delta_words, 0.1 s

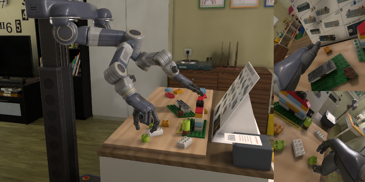R 28 387 976, 0 100 0, 93 0 -38, 43, tips 15 18 125, 24 75 125, 7 76 125, -10 40 66, -21 39 60. L 237 372 1327, -1 100 1, -98 0 -19, 26, tips 59 -102 75, 26 -139 101, 4 -146 110, -17 -137 106, -42 -114 93. Base. Camera 456, 0 24 97, 100 1 0

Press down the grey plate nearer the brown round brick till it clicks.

R right 0t500500500i500499500m500500500r499500500l501500500 L right 0 close 26t490527513i490570527m500588500r504569509l507535512
